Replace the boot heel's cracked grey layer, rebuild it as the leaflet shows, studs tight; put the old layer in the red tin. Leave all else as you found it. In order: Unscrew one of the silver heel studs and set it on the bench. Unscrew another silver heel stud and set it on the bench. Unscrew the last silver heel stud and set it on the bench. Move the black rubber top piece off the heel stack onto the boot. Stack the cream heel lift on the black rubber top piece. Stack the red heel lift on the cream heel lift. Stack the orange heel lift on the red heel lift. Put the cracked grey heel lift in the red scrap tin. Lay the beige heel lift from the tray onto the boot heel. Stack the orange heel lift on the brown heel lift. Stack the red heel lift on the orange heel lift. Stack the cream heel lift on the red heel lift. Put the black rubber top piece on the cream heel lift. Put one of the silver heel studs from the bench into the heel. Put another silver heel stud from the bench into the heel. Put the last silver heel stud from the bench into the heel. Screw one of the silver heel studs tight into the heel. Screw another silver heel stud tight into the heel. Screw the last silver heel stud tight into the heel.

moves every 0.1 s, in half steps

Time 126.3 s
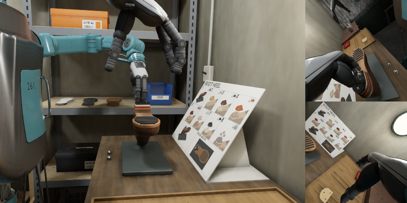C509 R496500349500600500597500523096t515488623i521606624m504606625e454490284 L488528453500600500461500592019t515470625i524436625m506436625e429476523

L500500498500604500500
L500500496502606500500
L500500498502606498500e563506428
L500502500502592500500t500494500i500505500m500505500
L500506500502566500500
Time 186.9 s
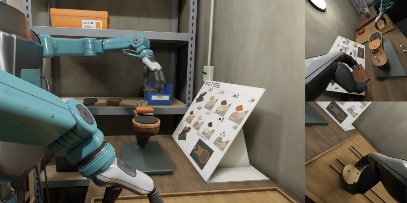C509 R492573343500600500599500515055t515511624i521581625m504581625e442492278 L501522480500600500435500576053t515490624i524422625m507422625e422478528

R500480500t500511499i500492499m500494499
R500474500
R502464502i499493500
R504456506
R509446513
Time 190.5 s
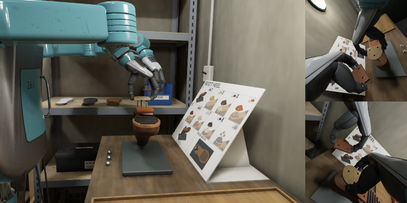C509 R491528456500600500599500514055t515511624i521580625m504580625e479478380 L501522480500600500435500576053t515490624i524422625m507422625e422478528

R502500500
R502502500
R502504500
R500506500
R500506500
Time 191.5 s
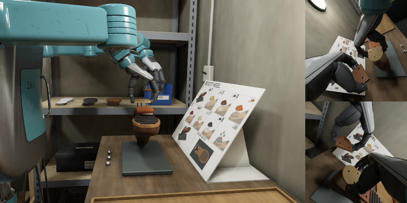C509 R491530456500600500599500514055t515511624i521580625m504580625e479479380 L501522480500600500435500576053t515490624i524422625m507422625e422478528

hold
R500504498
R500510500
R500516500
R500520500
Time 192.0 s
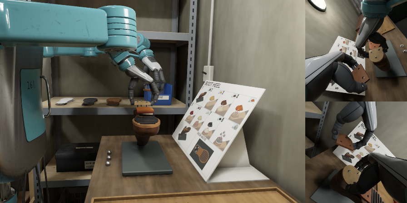C509 R491532456500600500599500514055t515511624i521580625m504580625e479480380 L501522480500600500435500576053t515490624i524422625m507422625e422478528

R500524500
R500524500
R500524500
R500522500t500509500i501495500m500497500
R500514500t500503500i500498500m500499500
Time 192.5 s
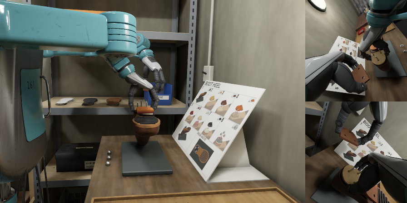C509 R491539456500600500599500514055t515510624i521580626m504581625e479483380 L501522480500600500435500576053t515490624i524422625m507422625e422478528

R500508500t500499500i500501500m500501500
R500506500t500499500i499501500m500501500
Rt500498500i500502500m500502500
Rt500498500i500503500m500503500
Rt500495500i500507500m500506500
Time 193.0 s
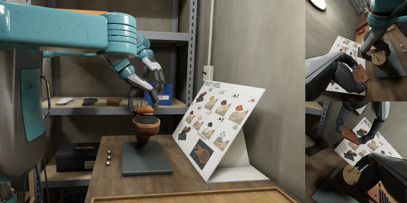C509 R491540456500600500599500514062t515507624i521584626m504584625e479484380 L501522480500600500435500576053t515490624i524422625m507422625e422478528

Rt501495500m500506500
Rt500497500
R500498500t501500500
R500494500t500501500
R500488500
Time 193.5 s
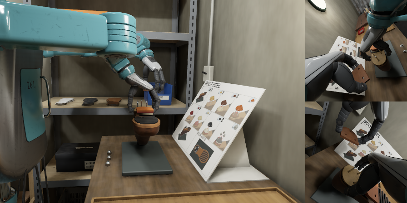C509 R491539456500600500599500514070t515504624i521589626m504589625e479484380 L501522480500600500435500576053t515490624i524422625m507422625e422478528

R500480500t500501500
R500472500
R500464500
R500462500e500486500
R500462498e500488500
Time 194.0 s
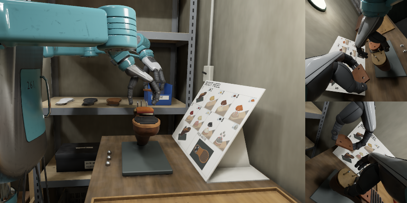C509 R491532456500600500599500514069t515504624i521589626m504589625e479480380 L501522480500600500435500576053t515490624i524422625m507422625e422478528

R502460494
R503456480
R502456464
R504460444
R505466430
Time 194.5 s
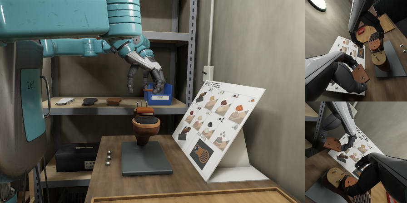C509 R492520447501600501599499514069t515505624i521589626m504589625e481474372 L501522480500600500435500576053t515490624i524422625m507422625e422478528

R507470415 L498500494500494500500
R506476405e516476413 L495498488500488500500
R508482399e510470405 L493498480500478500500
R508486399e505478397 L490498473500468500500
R508488399 L488498469500462500500
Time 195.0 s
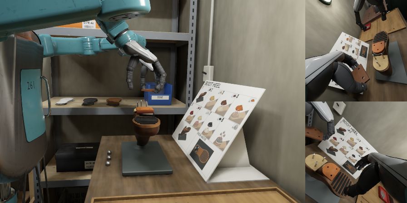C509 R494514421501600501599499514069t515505624i521589626m504589625e485469348 L499522475500600500422500562053t515490624i524422625m507422625e420477529

R508490399 L488498467500462500500
R508492399 L490500465500462500500
R508494399 L490500465500460500500
R508498399 L488500467500460500500
R506498401 L488502467500462500500e519480485
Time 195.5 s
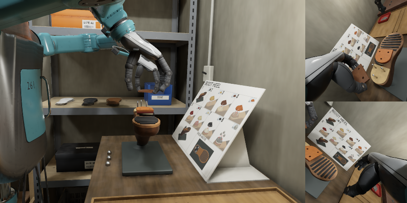C509 R496513394501600501599499514069t515505624i521589626m504589625e481470320 L496522466500600500405500531053t515490624i524422625m507422625e422473527

R506498409 L488504465498462500500
R507498417 L488506467498460500500
R505500430 L488510469500460500500
R504500442 L490512469500460500500
R503500452 L490516475500464500500
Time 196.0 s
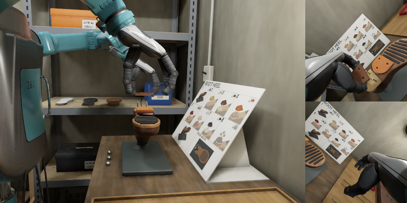C509 R497512375500600500599499514069t515505624i521589626m504589625e470473299 L493524458500600500400500495053t515490624i524422625m507422625e430470521

R504500462 L493520482500468500500
R502500476 L495518490500478500500
R501500486 L500514496500490502500
hold
hold
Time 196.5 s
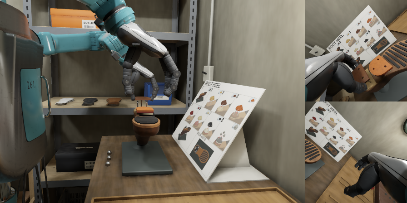C509 R498512370500600500599500514069t515505624i521589626m504589625e465474294 L492528456500600500402500482053t515490624i524422625m507422625e435471517

R500500500
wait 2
L500500500500502498500
L498500500500506498500
L498502500
L500504500
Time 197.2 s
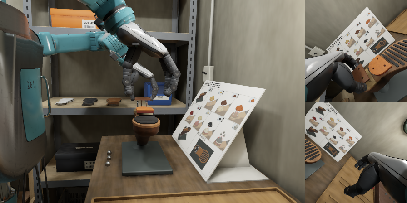C509 R498512370500600500599500514069t515505624i521589626m504589625e465474294 L492528456500600500401500485053t515490624i524422625m507422625e434471518

L502506500
L500508500
L500508500
L500508500
hold
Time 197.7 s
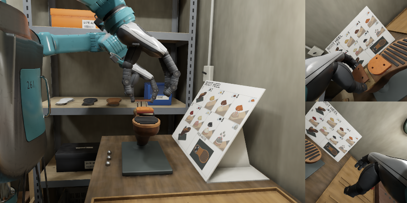C509 R498512370500600500599500514069t515505624i521589626m504589625e465474294 L492530456500600500401500485053t515490624i523422625m507422625e434472517

Li501505499
hold
hold
L500504500
L500508500e500496500
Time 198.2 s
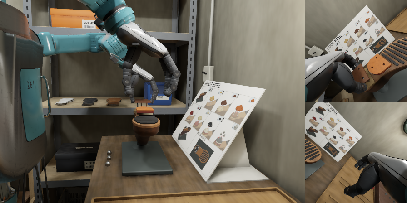C509 R498512370500600500599500514069t515505624i521589626m504589625e465474294 L492531456500600500401500485053t515490624i525422625m507422625e434473517

L500514500
L500518500
L500522500
L500522500
L500520500
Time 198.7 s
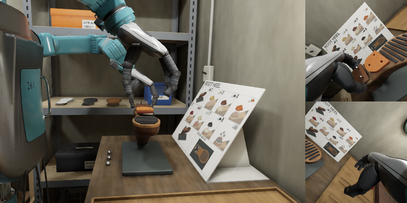C509 R498512370500600500599500514069t515505624i521589626m504589625e465474294 L492536456500600500401500485053t515490624i525422625m507422625e435474517

L500516500t501491500i499504500m499503500
L500512500t500497500i500501500m500501500
L500508500t500501500i500499500m500499500
Lt500501500i500499500
L500502500t500502500i500498500m500498500
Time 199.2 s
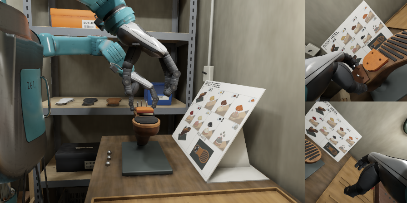C509 R498512370500600500599500514069t515505624i521589626m504589625e465474294 L492538456500600500401500485056t515492624i525421625m506421626e435476517

Lt500502500i500498500m500498500
Lt500506500i500493500m500493500
Lt500505500i500492500m500492500
Lt500502500i499494500
Lt500498500
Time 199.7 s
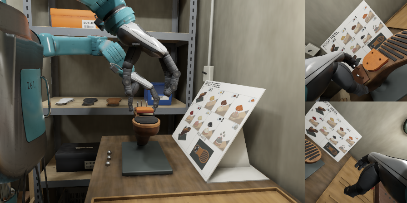C509 R498512370500600500599500514069t515505624i521589626m504589625e465474294 L492538456500600500401500485069t515497624i524413625m507412626e435476517

L502498496
L501496490
L503492478
L506490466
L507488453
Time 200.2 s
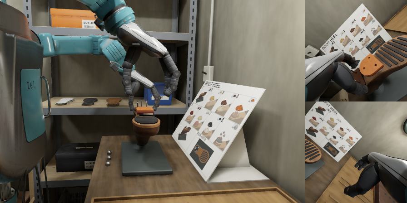C509 R498512370500600500599500514069t515505624i521589626m504589625e465474294 L493536450500600500401500485068t515495624i524412625m507412626e438476514

L507490449e533486456
L507494451e529488460
L507496459t500497500i500504500m500503500
L504500472t500494500i500506500m500505500
L503500484i500506500m500505500
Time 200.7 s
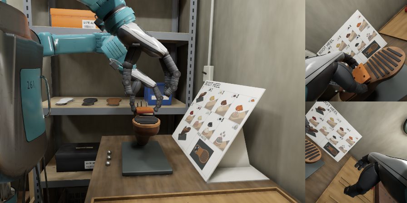C509 R498512370500600500599500514069t515505624i521589626m504589625e465474294 L495535440500600500401500485060t515491624i524417625m506415626e445474505

L501500492t500495500i500505500m500505500
Lt500495500i500505500m500505500
Li500505500m500505499
Lt500501500i500500501m500505499
Lt500498500i500501500m500501500
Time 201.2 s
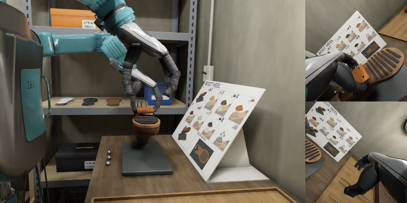C509 R498512370500600500599500514069t515505624i521589626m504589625e465474294 L495535439500600500401500485054t515490624i524420626m506421625e446474504

Lt500494500i500502500m500502500
Lt501488499i499505499m500503499
L500498500t501488499m500505499
L500492500t501488499i499506499m500506499
L500484500
L500476500
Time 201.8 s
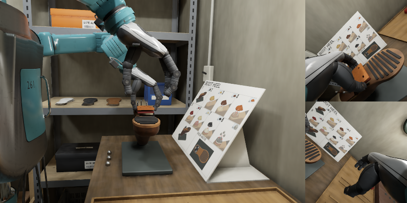C509 R498512370500600500599500514069t515505624i521589626m504589625e465474294 L495533439501600500401501485052t515488624i523421625m507421625e446473504

L498472504i500506500
L497470512
L496472526
L493482545500502502500
L492490555
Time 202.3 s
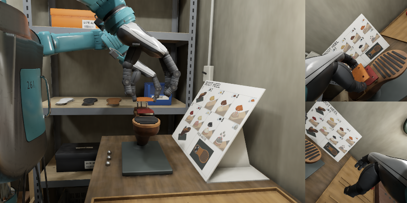C509 R498512370500600500599500514069t515505624i521589626m504589625e465474294 L494527444500600500401500485052t515488624i524421626m507421625e442470509

L492496555e463494542
L493500547
L494504536
L495508522500502500500
L497510512
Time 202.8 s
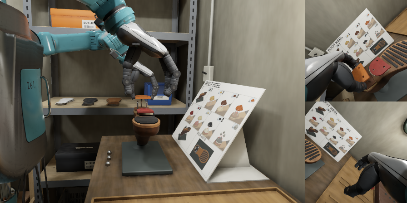C509 R498512370500600500599500514069t515505624i521589626m504589625e465474294 L492527455500600500401500486052t515488624i524421626m507421625e434471518

hold
L500502500
hold
hold
L502502502
L502504502
